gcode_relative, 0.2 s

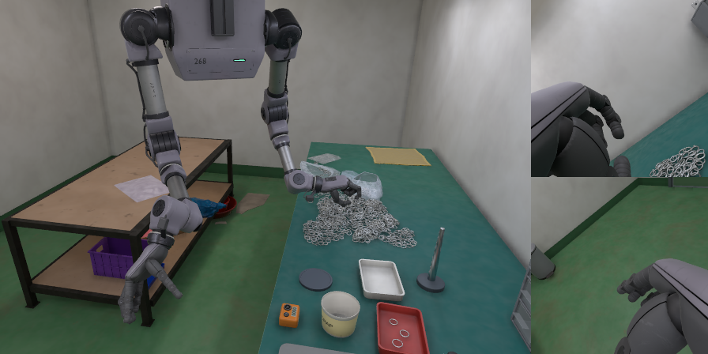R 498 -298 148, 74 16 -66, -7 -95 -32, 96, tips 15 -12 123, 26 105 124, 5 106 125, -16 106 122, -40 102 103. L 209 451 145, 28 65 -71, -34 -63 -70, 9, tips 16 -29 109, 22 -63 110, 5 -44 74, -11 -40 66, -27 -38 59. Base. Camera 1184 -313 723, -85 36 -38, 38 92 1

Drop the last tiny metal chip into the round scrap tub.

T2 G91 G1 X0.0 Y0.0 Z0.0 A0.0 B0.0 C0.0 S9.0
M100 (base) -4.3 6.0 0.7
